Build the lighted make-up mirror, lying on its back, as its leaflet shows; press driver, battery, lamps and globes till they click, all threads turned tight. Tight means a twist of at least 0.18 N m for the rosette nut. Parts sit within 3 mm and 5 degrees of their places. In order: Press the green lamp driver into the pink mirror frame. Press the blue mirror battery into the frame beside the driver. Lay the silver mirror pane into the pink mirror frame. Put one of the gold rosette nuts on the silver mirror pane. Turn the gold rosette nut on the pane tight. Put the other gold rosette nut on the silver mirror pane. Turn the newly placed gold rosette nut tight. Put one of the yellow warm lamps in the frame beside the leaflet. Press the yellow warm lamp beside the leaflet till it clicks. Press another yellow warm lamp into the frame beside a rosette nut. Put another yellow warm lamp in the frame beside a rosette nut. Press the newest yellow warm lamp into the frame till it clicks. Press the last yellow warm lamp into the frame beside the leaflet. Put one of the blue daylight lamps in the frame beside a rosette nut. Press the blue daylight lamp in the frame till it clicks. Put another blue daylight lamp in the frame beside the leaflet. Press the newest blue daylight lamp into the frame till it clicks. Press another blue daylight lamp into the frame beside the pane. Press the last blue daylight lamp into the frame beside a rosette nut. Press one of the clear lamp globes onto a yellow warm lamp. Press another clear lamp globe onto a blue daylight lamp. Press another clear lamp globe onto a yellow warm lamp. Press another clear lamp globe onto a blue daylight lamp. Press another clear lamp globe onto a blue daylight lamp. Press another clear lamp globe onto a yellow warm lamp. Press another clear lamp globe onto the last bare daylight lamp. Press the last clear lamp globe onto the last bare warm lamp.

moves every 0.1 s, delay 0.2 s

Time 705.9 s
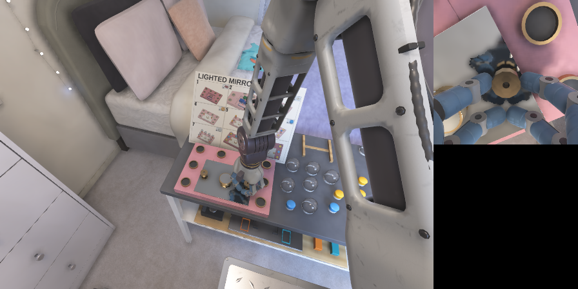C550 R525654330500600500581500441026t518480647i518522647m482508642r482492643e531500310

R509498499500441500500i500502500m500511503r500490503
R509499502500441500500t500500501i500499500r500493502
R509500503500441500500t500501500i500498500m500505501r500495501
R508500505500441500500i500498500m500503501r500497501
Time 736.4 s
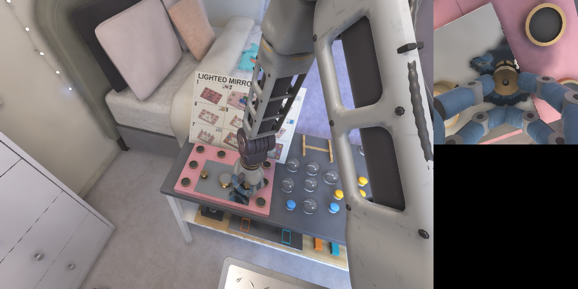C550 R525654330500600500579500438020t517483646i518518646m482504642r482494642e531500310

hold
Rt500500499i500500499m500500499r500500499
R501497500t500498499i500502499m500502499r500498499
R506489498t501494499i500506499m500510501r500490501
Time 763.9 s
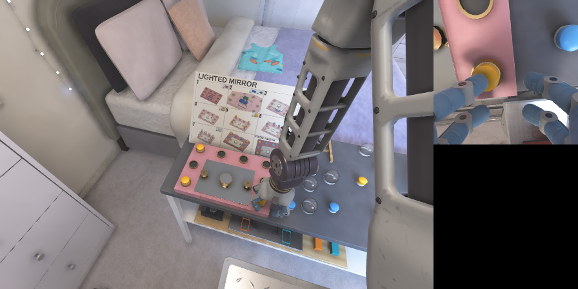C550 R541651313498600503594503465034t518475645i518526646m482525646r482474646e543494307

R507489503t501489502
R514488504t500498500
R529491508499499500500t499502499
R544493512t499503498
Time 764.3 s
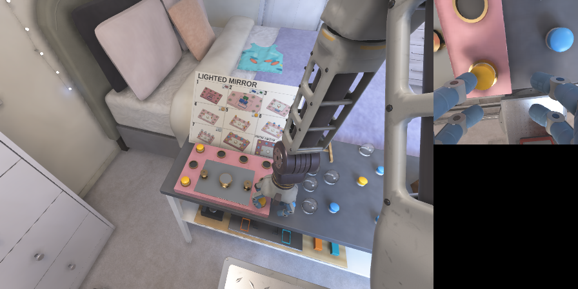C550 R544647313500600501593500464053t519463648i518532646m482532646r482468647e544492304

R554496515500499500500
R557498515500498500500
R559499515
R559500515500498499500
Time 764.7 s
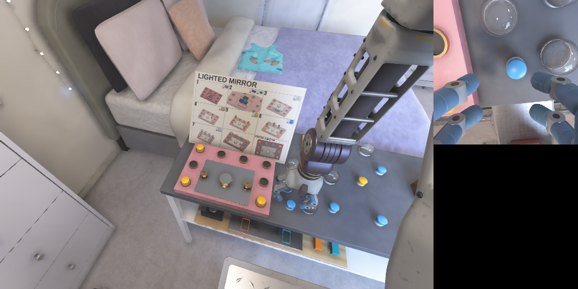C550 R562645318500600500594500466050t518466646i518533646m482533646r482467646e559490302

R559500516500498499500
R558500516500498499500
R558500516500498499500
R558501516500498500500
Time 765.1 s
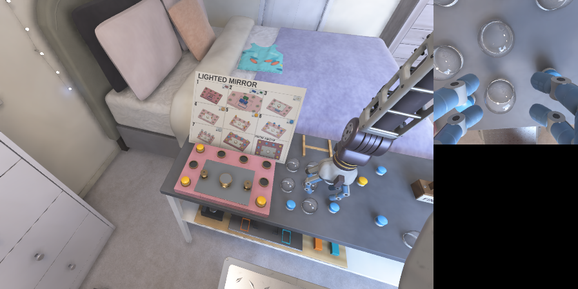C550 R588645326500600500595500468050t518467646i518533646m482533646r482467646e577492300

R558501516500498500500
R557502515
R556504515500499499500
R553506514501499499500
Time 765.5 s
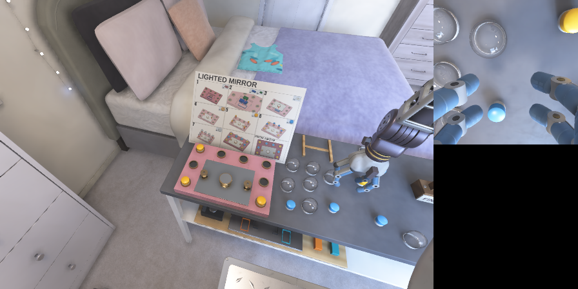C550 R613645333499600500596501471050t518467646i518533646m482533646r482467646e591497299

R542507511
R528507508500499499500
R514505505
hold
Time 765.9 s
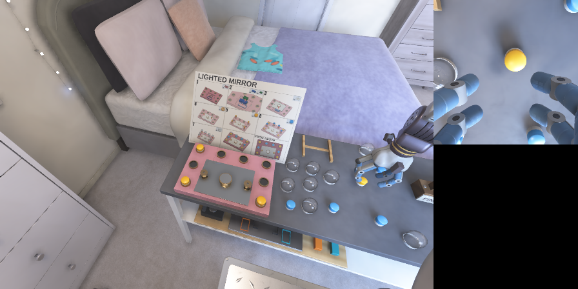C550 R633648339500600500596501472050t518467646i518533646m482533646r482467646e603504299

hold
hold
hold
R500516499t500501500i500499500m500499500r500502500
R500531499t500505500i500495500m500495500r500505500
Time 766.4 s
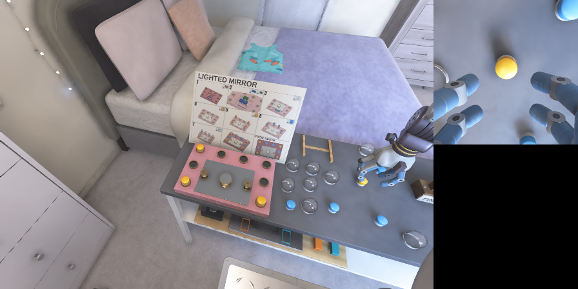C550 R635648339500600500596500473050t518467646i518533646m482533646r482467646e605506300

R500533499t500508500i500492500m500492500r500508500
R500522499t500510500i500489500m500489500r500511500
R500512500t500511500i500488500m500489500r500512500
Rt500511500i500488500m500489500r500512500
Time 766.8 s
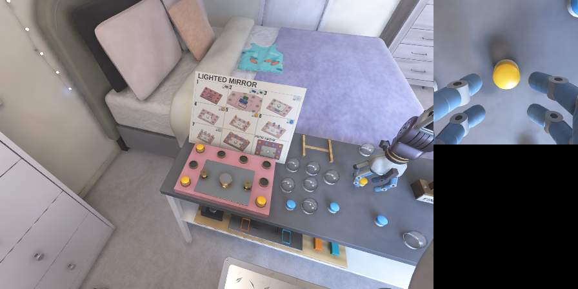C550 R635658339500600500596500473042t518471646i518529646m482529646r482471647e608513303

Rt500503500i500495499m500495499r500505499
Rt500511495i500482492m500484493r500516493
Rt500521490i500468484m500473486r500527485
R499499500t500526487i500464480m500471483r500529482
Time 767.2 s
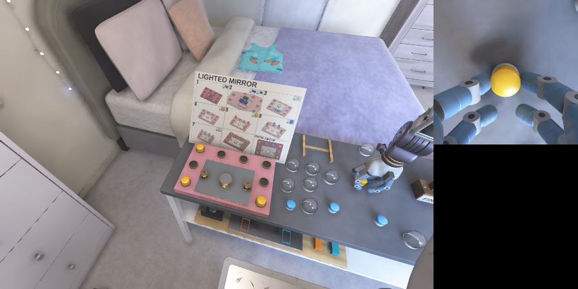C550 R635661339500600500596500473025t518479647i518521647m482517646r482484646e609515304

R498487500m500480488r500520488
R493474501t500527487i500463480m500478488r500522488
R479465504
R462464507
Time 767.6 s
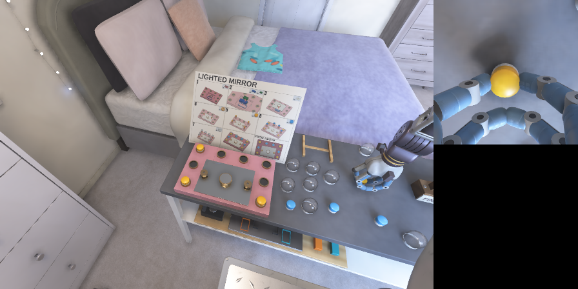C550 R634659339500600500596500473022t518481646i518519646m482505640r482495640e608514304

R448472510500499500500
R439484511500498501500
R435494511500497501500
R434498511
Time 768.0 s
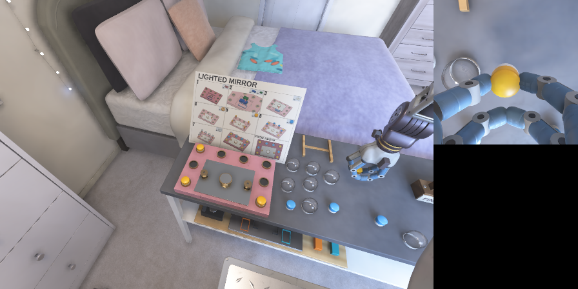C550 R620645342501600500596499473022t518481646i518519646m482505641r482495641e595501301

R434500512500498500500
R435500512500498500500
R435501511500497501500
R435502511
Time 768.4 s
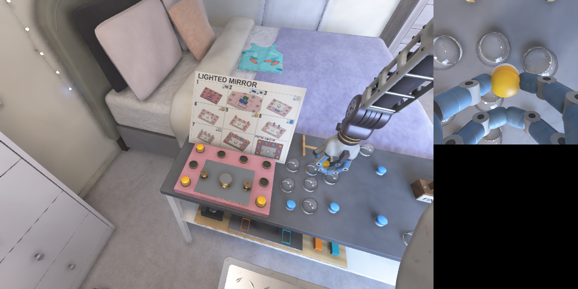C550 R591644346501600500597499477022t518481646i518519646m482505641r482495641e578497306

R435503511500498501500
R438506510
R451507508500499500500
R466507506
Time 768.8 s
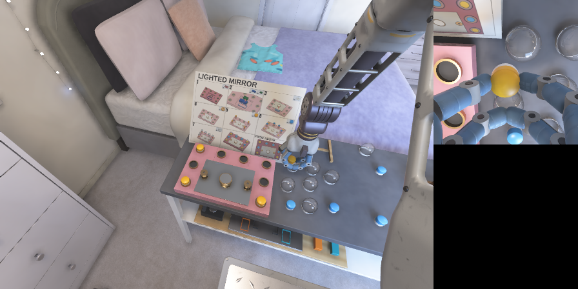C550 R567644350500600500598500479022t518481646i518519646m482505641r482495641e560497310

R482504503
R494502501500500501500
hold
hold
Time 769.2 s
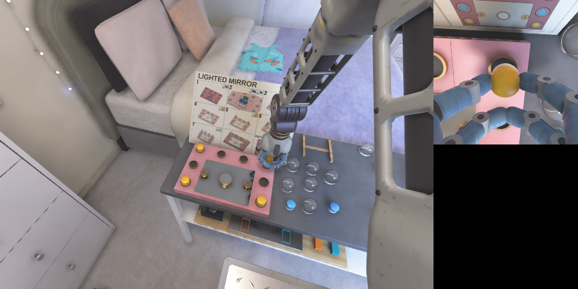C550 R547647352501600500598499481022t518481646i518519646m482505641r482495641e549499312

R500508500
R500516500
R500517501
R500512500
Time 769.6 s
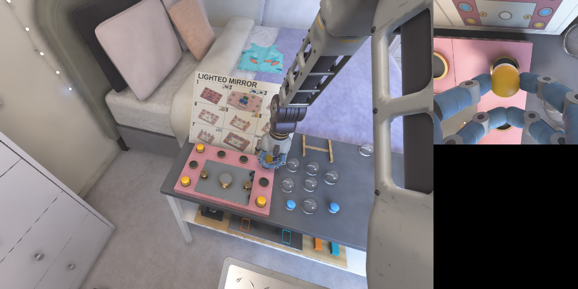C550 R547648353500600500598500481022t518481646i518519646m482505641r482495641e549500313

R500506500
hold
hold
R500501500t500521492i500470487m500483491r500517491
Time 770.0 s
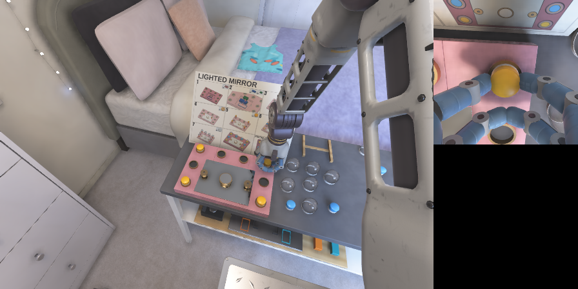C550 R547654353500600500598500481022t518481646i518519646m482505641r482495641e549504316

Rt500507498i500489497m500494497r500506497
R500501500t500499500i500500501m500500501r500501500
Ri500500499m500501500r500499500
R500501500t500500499i500500499
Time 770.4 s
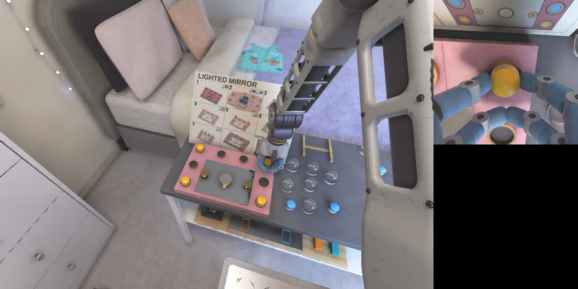C550 R547654353500600500598500481024t518480646i518520647m482506642r482495642e549504317

R500499500t500500499i500500499m500500499r500500499
R501490500t500498500i500502500m500502500r500498500
R504482499t500494500i500505500m500509501r500491501
R512486497t500494501i500505500m500514503r500486503
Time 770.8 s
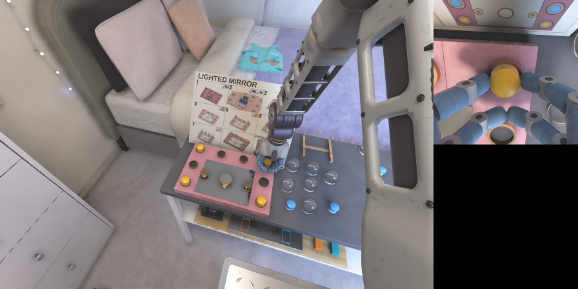C550 R547653353500600500598500481028t518478646i518522646m482508642r482493642e549504317

R519496496t500497500i500503500m500513503r500486503
R514505497t500500501m500510503r500490503
R505509499t500502500r500494502
R500511499m500503501
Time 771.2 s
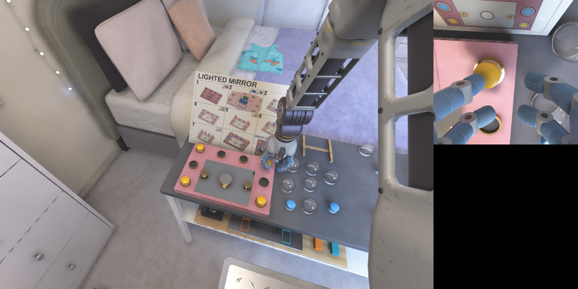C550 R553649352500600500598500481037t518473646i518526646m482521645r482480645e553501313

R500514498
R500514498r500499500
Rt501501502m500501500r500499500
Rt501500503
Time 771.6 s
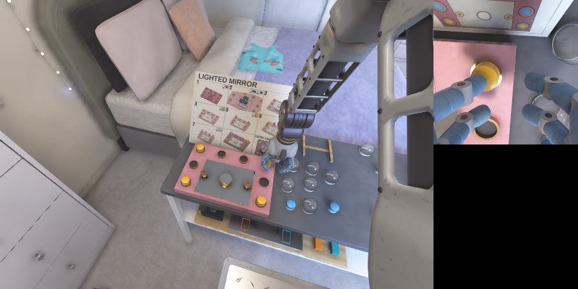C550 R553651352499600502598502481035t518475644i518526646m482524646r482476646e554502315

hold
R501510498t501496503i500503500m500504500r500496500
R502502499t501491503i500507500m500508500r500492500
R502494499t501489503
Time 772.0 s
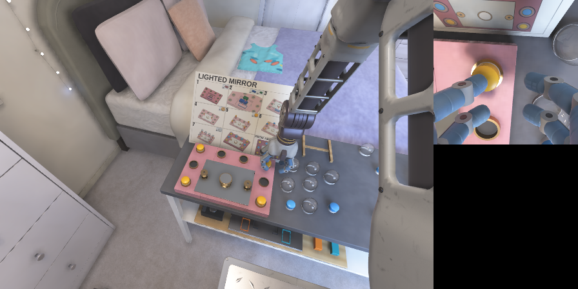C550 R553651352498600503598502481035t518475645i518526646m482525646r482475646e554502314

R502488494498502498500t501489502
R503485484499505499500t500497500
R506489466499514499500t500502499
R509495450499522499500
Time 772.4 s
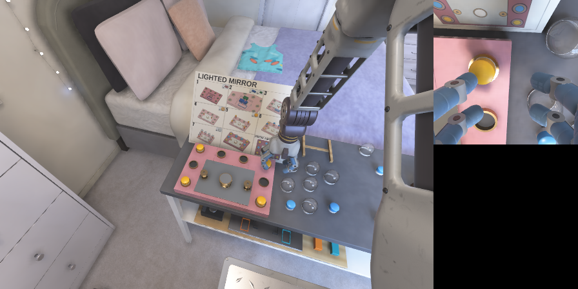C550 R554647349499600501598501479053t519464648i518533646m482533646r482467647e554499312

R511500441500527500500
R511504441500528500500
R508507453500521500500
R506509468499512500500
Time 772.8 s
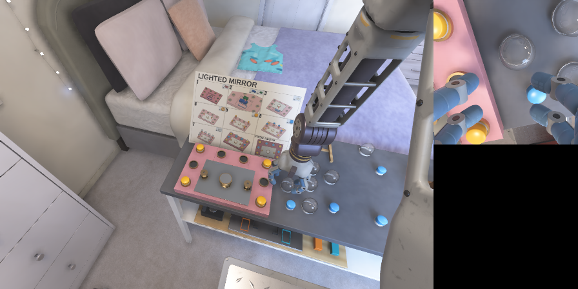C550 R558646328500600501585500448051t519466647i518533646m482533646r482467647e557492305

R503507483499505500500
R501503494500502500500
hold
hold
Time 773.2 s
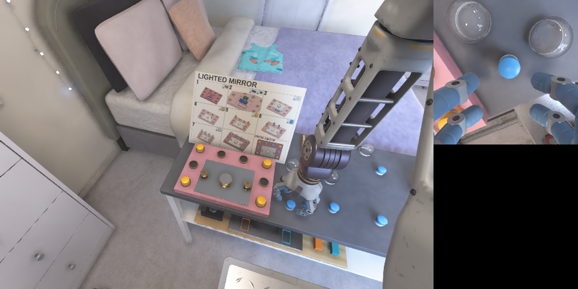C550 R560648316500600500576500435051t519466647i518533646m482533646r482467647e560492305

hold
hold
R501516500500504500500t499505499i500497500m500497500r500503500
R501531499500508500500t499508499i500493500m500493500r500507500
R501532499499507500500t500511499i500490500m500490500r500510500
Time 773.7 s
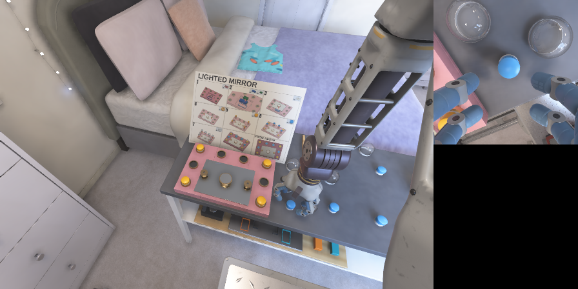C550 R560648316500600500575500434051t519466647i518533646m482533646r482467647e560492305

R500523499500503500500t500511500i500489500m500489500r500511500
R500513500t500511500i500489500m500489500r500512500
Rt500502499i500497499m500497499r500504499
Rt500509497i500485495m500486495r500514495
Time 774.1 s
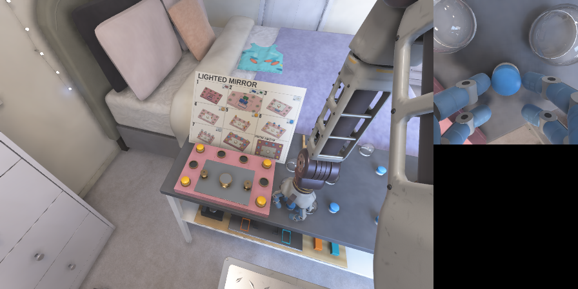C550 R561661316500600500570500428027t518479646i518523646m482522646r482478647e561504315

Rt500519491i500471486m500474487r500525487
Rt500526487i500464481m500468482r500532482
R500498500m500478488r500522488
R499488500t500527487i500463481m500480489r500521489
